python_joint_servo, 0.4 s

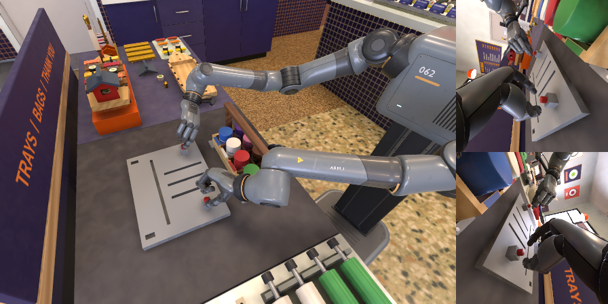R joints 28 46 11 67 87 -72 -100, 676 -469 76, 62 1 -78, 27 94 23, 16, tips 17 24 123, 25 68 125, 6 44 75, -13 41 67. L joints 81 0 -71 36 104 -25 -72, 723 -230 76, 58 -23 -78, 9 97 -22, 15, tips 17 -24 124, 25 -68 125, 6 -44 75, -13 -40 67. Torso joints 645. Base. Camera 871 84 620, -40 -56 -73, -82 57 1
right.servo_j([0.487, 0.807, 0.189, 1.168, 1.524, -1.250, -1.739])
right.gripper.move(0.016)
right.move_thumb(0.017, 0.024, 0.123)
right.move_index(0.025, 0.068, 0.125)
right.move_middle(0.006, 0.044, 0.075)
right.move_ring(-0.013, 0.041, 0.067)
left.servo_j([1.421, -0.002, -1.232, 0.620, 1.819, -0.432, -1.252])
left.gripper.move(0.015)
left.move_thumb(0.017, -0.024, 0.124)
left.move_index(0.025, -0.068, 0.125)
left.move_middle(0.006, -0.044, 0.075)
left.move_ring(-0.013, -0.040, 0.067)
torso.move(0.645)
base.move(0.000, 0.000, 0.000)

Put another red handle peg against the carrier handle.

right.servo_j([0.479, 0.789, 0.179, 1.151, 1.511, -1.228, -1.757])
right.move_index(0.025, 0.069, 0.124)
right.move_middle(0.006, 0.045, 0.075)
left.servo_j([1.399, -0.087, -1.129, 0.480, 1.836, -0.461, -1.403])
left.gripper.move(0.016)
